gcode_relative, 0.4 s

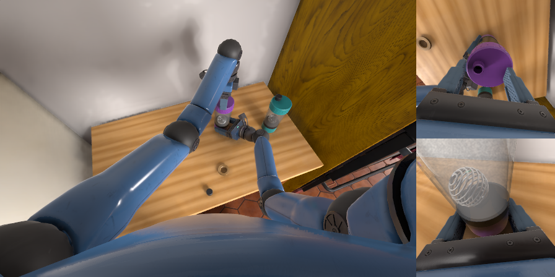R 614 -128 20, 63 68 -36, 73 -68 0, 74. L 608 -125 216, 0 0 -100, 97 -25 0, 72. Base. Camera 96 -6 795, 49 -5 -87, -9 -100 0

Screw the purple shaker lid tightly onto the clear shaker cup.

T1 G91 G1 X0.0 Y0.0 Z0.0 A0.0 B0.0 C0.0 S65.0
T2 G91 G1 X6.1 Y-3.4 Z-0.8 A0.1 B0.0 C39.2 S72.0
